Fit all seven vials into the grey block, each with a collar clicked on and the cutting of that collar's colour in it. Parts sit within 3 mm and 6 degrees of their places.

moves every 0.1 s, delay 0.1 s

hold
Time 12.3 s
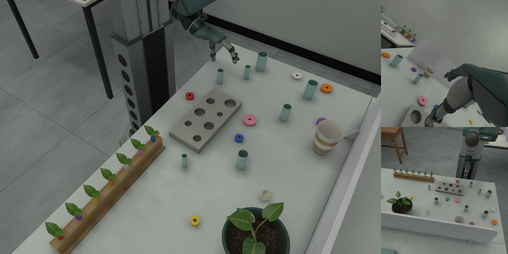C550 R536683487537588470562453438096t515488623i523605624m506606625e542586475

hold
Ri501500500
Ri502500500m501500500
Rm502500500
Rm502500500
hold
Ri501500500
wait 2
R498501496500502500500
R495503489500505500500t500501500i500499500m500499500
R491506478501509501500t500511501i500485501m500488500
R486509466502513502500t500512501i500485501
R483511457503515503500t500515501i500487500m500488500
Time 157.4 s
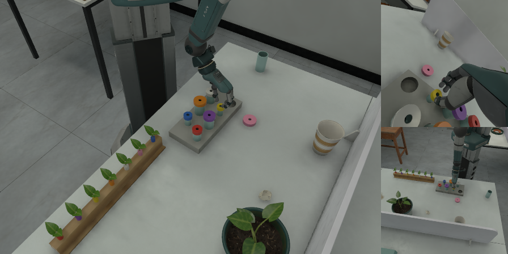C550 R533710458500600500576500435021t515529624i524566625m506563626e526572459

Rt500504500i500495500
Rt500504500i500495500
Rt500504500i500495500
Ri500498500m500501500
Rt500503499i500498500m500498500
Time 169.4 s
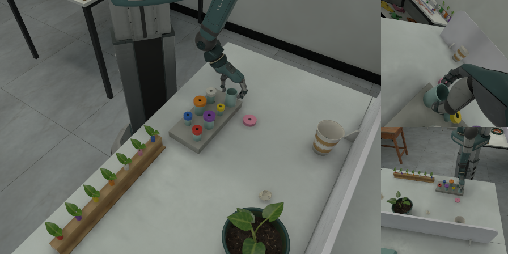C550 R545711473500600500588500452050t515514624i524580625m507579625e536573473

R506483493500501500500t500494500i500505500m500506500
R515484485500502500500t500492500i500507500m500508500
R523486476500503500500t500493500
R529493470500503500500
R529503469500503500500t500499500
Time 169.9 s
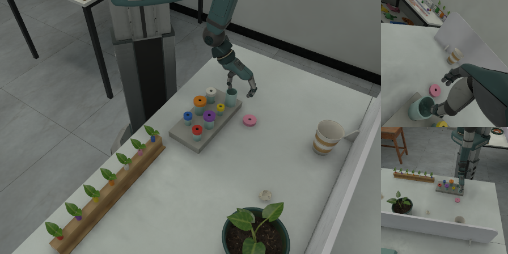C550 R552703465500600500586500449064t515507624i524586625m506587625e533563472

R524520474500502500500
R517535481500502500500
R510541489
R504539495
R501529498
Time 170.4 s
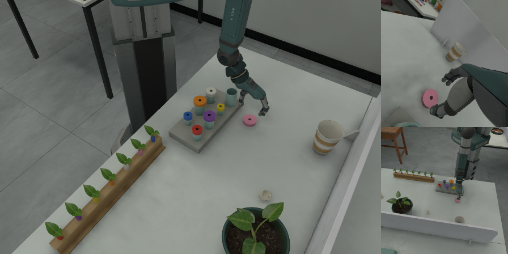C550 R562717455499600500585501447065t515507624i524587625m506587625e534574468

R500519499
R500509500
hold
hold
hold
R500503499
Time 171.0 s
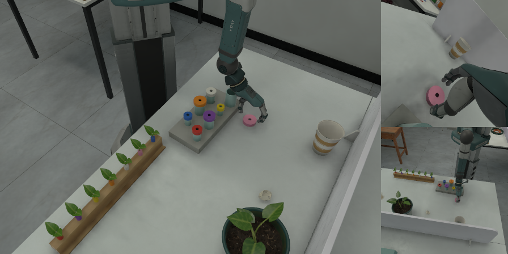C550 R563724454500600500585500447065t515507624i524587625m506587625e535583468

R500506499
R500510500
R499512500
R500512500
R500510500
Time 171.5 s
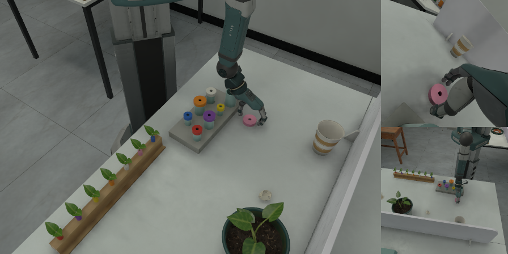C550 R563729454500600500584500446065t515507624i524587625m506587625e535587467

R500505500
hold
hold
Rt500505500i500495500m500495500
hold
Rt500505500i500495500m500495500
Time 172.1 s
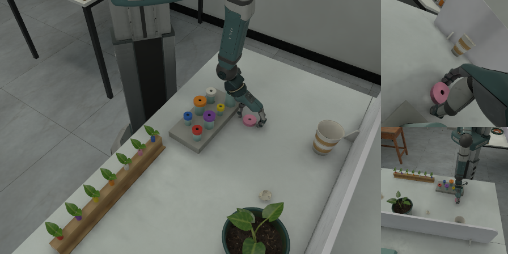C550 R563731454500600500584500447064t515507624i524586625m506586625e535590467

Rt500504500i500495500m500495500
Rt500504500i500495500m500495500
Rt500504500i500495500m500495500
Rt500504500i500495500m500495500
Rt501500500i500499500m501500500
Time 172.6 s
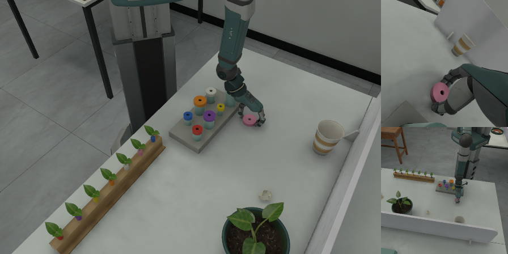C550 R563731454500600500584500447050t515514624i524578625m506579625e535590467

Rt500505500i499499500m500499500
Rt501509499i499497499m500498499
R500499500t500509499
R500492500i500495499m500496499
R499482500m500495499
R498468501499500499500
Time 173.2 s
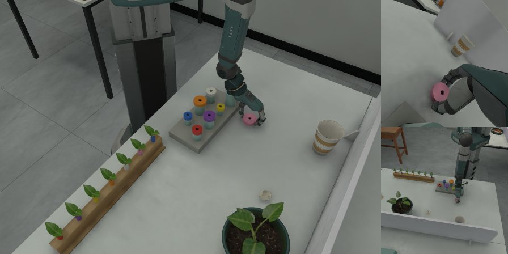C550 R562728454500600500584500447048t515515624i524577625m506578625e535588467

R496458504499500498500
R493452508498500497500
R487453513497499496500
R479463522497498496500
R473475529498497496500
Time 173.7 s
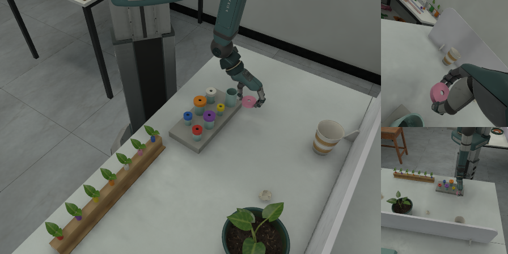C550 R558706458506600496585493448048t515514624i524577625m506577625e533569469

R470487531498497496500
R471496529499497497500
R479503522
R487507514500498500500
R494505507
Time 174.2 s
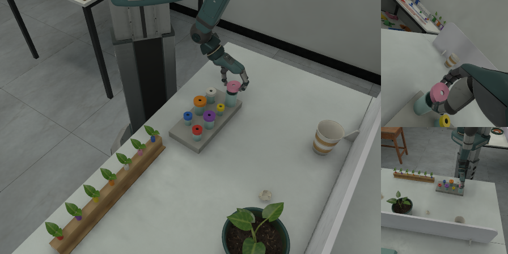C550 R545702472511599494587488452048t515514624i524577625m506577625e535568473

hold
hold
hold
R500506499
R500511499
R500511499
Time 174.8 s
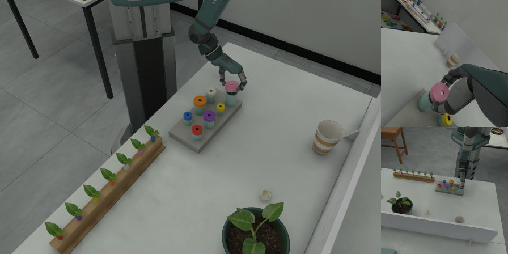C550 R544703473510599494587488452048t515514624i524577625m506577625e536571473

R500508500
R501505499
R503503498501500502500
R503503498503500505500
R502504499504500507500
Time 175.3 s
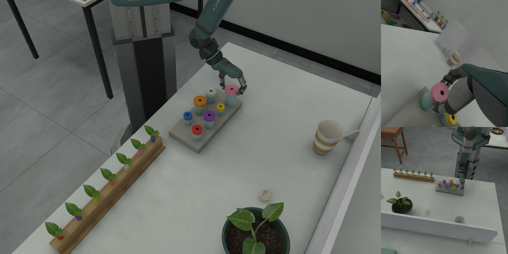C550 R545708472509599495587489452048t515514624i524577625m506577625e537574473

R501504500503500506500
R500503500503500504500t501506500i499497500m500497500
R500502500t500502500i500499500m500499500
R500501500501500501500t500499500i500501500m500501500
Rt500497500i500503500m500503500
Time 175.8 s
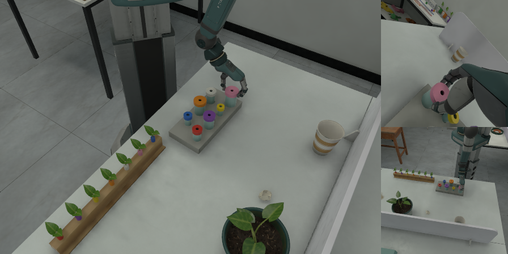C550 R545709472500600500588500452048t515514624i524577625m506577625e536571473

Rt500495500i500505500m500505500
hold
Rt500498500i500504500m500503500
Rm500502500
R499499500
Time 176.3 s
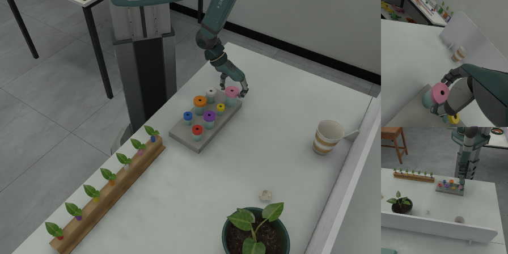C550 R545709472500600500588500452058t515509624i524583625m506583625e536571473

R499494500
R499489500
R499487500
R499488500
R500492500
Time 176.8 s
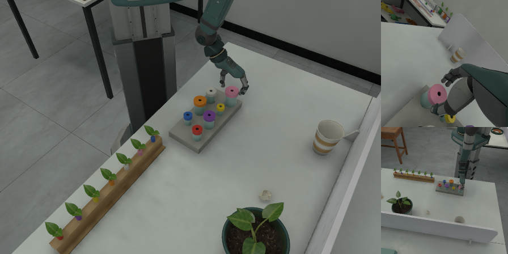C550 R545705473500600500588500452059t515509624i524583625m506584625e535567473

R500497500
hold
Rt500506500i500494500m500494500
Rt500513500i500488500m500488500
Ri500488500m500488500
Rt500511500i500490500m500490500
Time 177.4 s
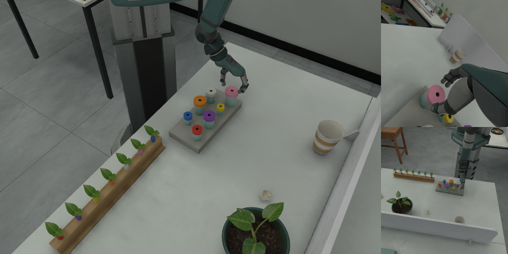C550 R545704473500600500588500452049t515514625i524578625m506578625e535565473

Rt500503500m500495500
Rt500503500m500497500
hold
Rt501506498i499497499m500497499
Rt500502500i500499500m500499500
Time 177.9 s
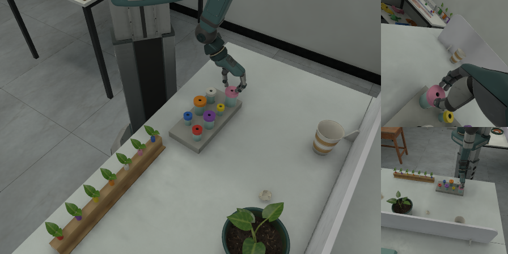C550 R545704473500600500588500452029t515524625i524568625m506568625e535565473

R500503500i500501500m500501500
R500506500i500501501m500501501
R500508500t500499500i500501500
R500508500
R499508500
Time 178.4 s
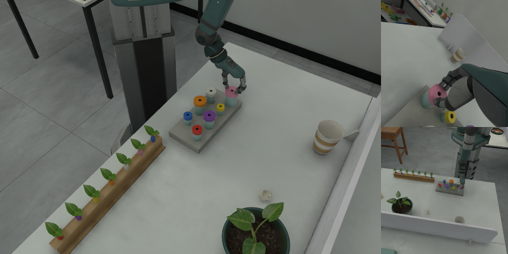C550 R545706473500600500588500452028t515525624i524568625m506568625e535567473

R499511500m500501500
R499513500
R500514500i500502500
R499515500t501505499i500500501m500499500
R499513500t501507499i500499500m500498500
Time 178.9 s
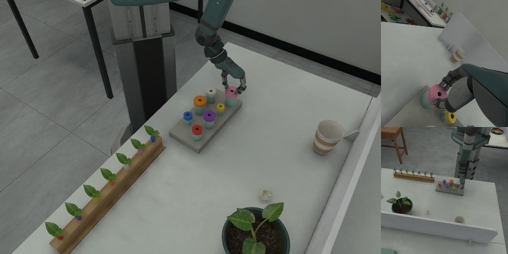C550 R545706473500600500588500452028t515524624i524567624m506567624e536568473

R499504500t501505500i500500501m500499501
R499496500t501501501i500501501m500501501
R499494500t500498501i500502501m500504501
Rt500496501
hold
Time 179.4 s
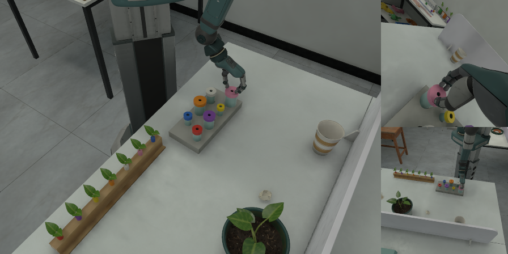C550 R545705473500600500588500452028t515526624i524569626m506569625e535566473

hold
Ri500501500
R500500500t500496501i500506501m500496498
Rt500485502i498517502m499483486
Rt500473500i495527500m499476469
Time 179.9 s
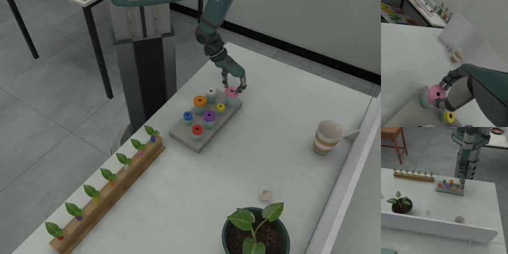C550 R545705473500600500588500452034t515522625i524573626m506568624e535566473

Rt500470498i495529498m500478456
Rt500477496i494520496
Rt500487497i495510497
Rm501499494
Rm500501495
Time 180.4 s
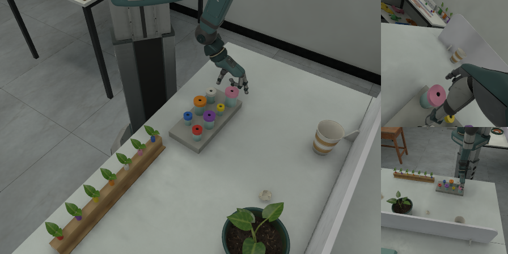C550 R545705473500600500588500452070t515489623i516605624m506543579e535566473

hold
hold
hold
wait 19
R495492497500501500500
R489484494500504500500t500511502i500490502
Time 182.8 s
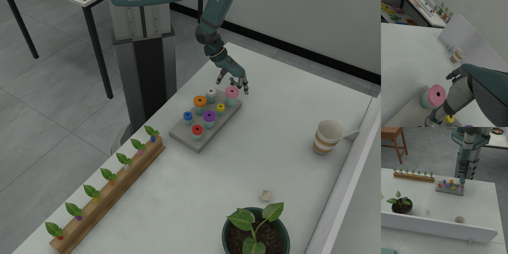C550 R544705473500600500588500452072t515488623i515606624m506544574e535566473

R477480488501510498500t500517502i500482502
R467481482502515497500t500516501
R463484479502517496500t500511500i500488500
R464488480502518496500t500510500i500489500
R467491481502518495500t500514500i500489500
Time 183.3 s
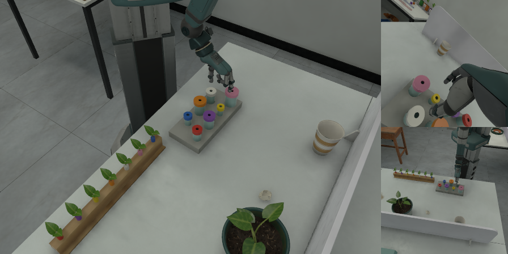C550 R530695465505600502574498433044t515506625i515586625m506544574e527560464

R469493482502518495500t500513500i500488500
R470494483502518495500t500510500i500488500
R471495484501518494500t500509500i500495500
R472497485501518494500t500507500i500494500
R473498485501518494500t500503500
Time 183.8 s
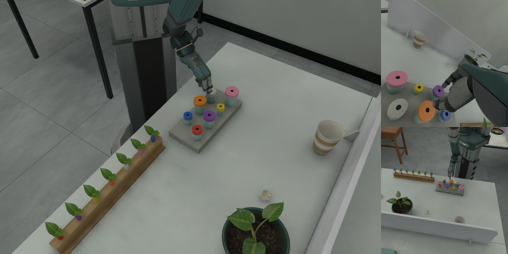C550 R515692456516599502547494412021t515522625i515572626m506544574e515561451

R474500486501518494500t500500499
R474503486501518493500t500505499i500493499m500500499
R474504486500518493500t500502500i500499500m500500501
R474504487500518493500m500500501
R474504488500518493500m500500501
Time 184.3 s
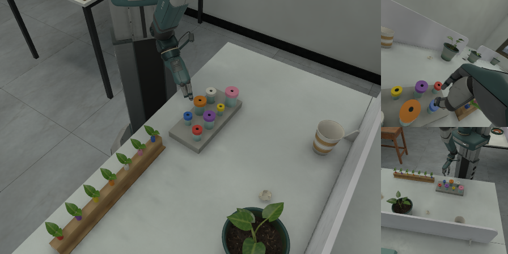C550 R503692449528596496515492401013t515527624i515566625m506544574e501568440

R474504489500518493500
R474504489499518493500
R474504488499518493500
R474504488499518493500
R474503488498517492500
